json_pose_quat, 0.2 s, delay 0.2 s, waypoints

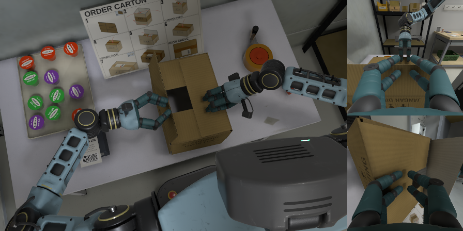R 348 -82 244, 7 73 -68, 6 68 73, 9, tips 19 -13 130, 19 13 131, -19 13 131, -19 -13 131. L 358 67 325, -8 -98 -17, -100 8 0, 19, tips 19 18 131, 19 -18 131, -19 -17 131, -19 18 131. Base. Camera 96 128 1250, 24 -8 -97, -33 -94 0
{"right": {"position": [0.348, -0.082, 0.244], "rotation": [0.019, 0.039, 0.917, 0.396], "gripper": 0.009, "thumb": [0.019, -0.013, 0.130], "index": [0.019, 0.013, 0.131], "middle": [-0.019, 0.013, 0.131], "ring": [-0.019, -0.013, 0.131]}, "left": {"position": [0.358, 0.067, 0.325], "rotation": [0.474, 0.519, -0.561, 0.438], "gripper": 0.019, "thumb": [0.019, 0.018, 0.131], "index": [0.019, -0.018, 0.131], "middle": [-0.019, -0.017, 0.131], "ring": [-0.019, 0.018, 0.131]}, "base": [0.000, 0.000, 0.000]}

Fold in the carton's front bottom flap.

{"right": {"position": [0.348, -0.082, 0.239], "rotation": [0.020, 0.043, 0.916, 0.398], "gripper": 0.020, "thumb": [0.019, -0.022, 0.133], "ring": [-0.019, -0.021, 0.133]}, "left": {"position": [0.355, 0.029, 0.309], "rotation": [0.474, 0.520, -0.561, 0.437], "gripper": 0.020, "thumb": [0.019, 0.019, 0.131], "index": [0.019, -0.019, 0.131], "middle": [-0.019, -0.018, 0.131], "ring": [-0.019, 0.019, 0.131]}}
